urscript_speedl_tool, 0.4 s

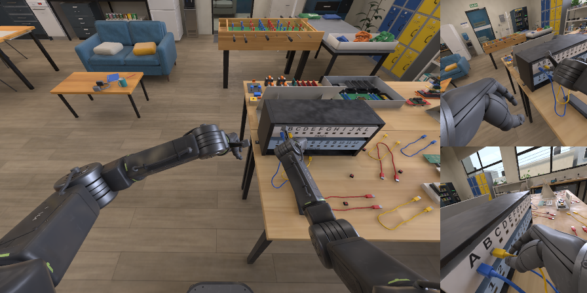R 324 566 545, -5 62 78, 100 0 6, 0, tips 13 32 104, 13 50 105, 5 36 61, -8 34 54, -18 34 48. L 67 454 374, 44 90 -3, -6 0 -100, 11, tips 13 -23 104, 13 -56 105, 5 -37 62, -9 -34 55, -18 -33 49. Base. Head 0 48. Camera 742, 0 75 67, 100 0 0

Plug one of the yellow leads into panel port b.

speedl(in_tool([-0.001, -0.001, 0.000, 0.12, 0.08, -0.09]), a=5) # right
rq_move(255) # right
set_thumb([0.001, 0.011, -0.002]) # right
set_index([0.002, -0.009, -0.002]) # right
set_middle([0.000, 0.000, 0.000]) # right
set_ring([0.000, 0.000, 0.000]) # right
set_little([0.000, 0.000, 0.000]) # right
speedl(in_tool([0.000, 0.000, 0.000, 0.00, 0.00, 0.00]), a=5) # left
rq_move(221) # left
set_thumb([0.000, 0.000, 0.000]) # left
set_index([0.000, 0.000, 0.000]) # left
set_middle([0.000, 0.000, 0.000]) # left
set_ring([0.000, 0.000, 0.000]) # left
set_little([0.000, 0.000, 0.000]) # left
set_base([0.000, 0.000, 0.000])
set_head([0.00, 0.00])
